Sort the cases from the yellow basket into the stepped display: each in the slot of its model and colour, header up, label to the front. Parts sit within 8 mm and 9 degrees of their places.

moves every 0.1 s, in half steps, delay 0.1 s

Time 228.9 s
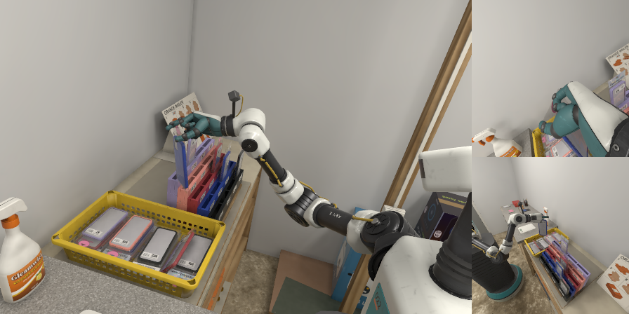C528 R471596459419543460451489587040t517520625i521542563m502608625r490538559l479538554e574641449

R531454520497540508500
R534454520497540508500
R536458522497540508500
R537460523498538510500
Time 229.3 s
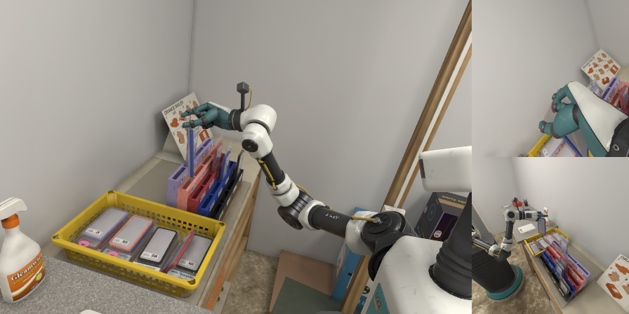C528 R477587465409537484478489597040t517520625i521542563m502608625r490538559l479538554e568642446

R540460523498538510500
R540462523498538510500
R540462521497540511500
R536466519497536508500
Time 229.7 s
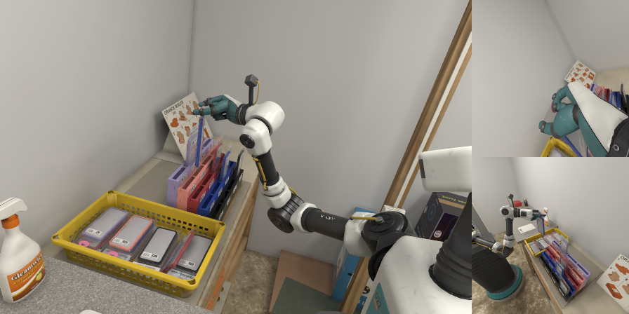C528 R485579472405530508506491599040t517520625i521542563m502608625r490538559l479538554e560643442

R530470516497530508500
R521478511500522506500
R512486505500514503500
R507490502
